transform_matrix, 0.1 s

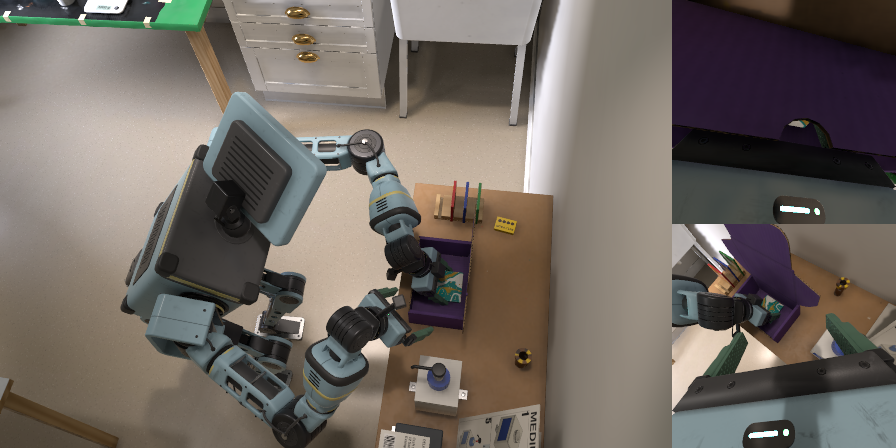R 596 -151 274, 48 52 -71, 74 -67 1, 110. L 659 27 22, 51 1 -86, 1 100 2, 84. Base. Camera 703 -642 1615, -20 45 -87, 97 19 -13
right matrix: 0.476 0.738 0.478 0.596 0.527 -0.674 0.517 -0.151 0.704 0.005 -0.710 0.274; gripper: 0.110
left matrix: -0.861 0.013 0.508 0.659 0.019 1.000 0.007 0.027 -0.508 0.016 -0.862 0.022; gripper: 0.084
base: 0.000 0.000 0.000

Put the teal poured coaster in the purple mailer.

right matrix: 0.476 0.738 0.478 0.596 0.527 -0.674 0.518 -0.151 0.704 0.005 -0.710 0.274
left matrix: -0.861 0.013 0.508 0.659 0.019 1.000 0.007 0.027 -0.507 0.015 -0.862 0.018; gripper: 0.076
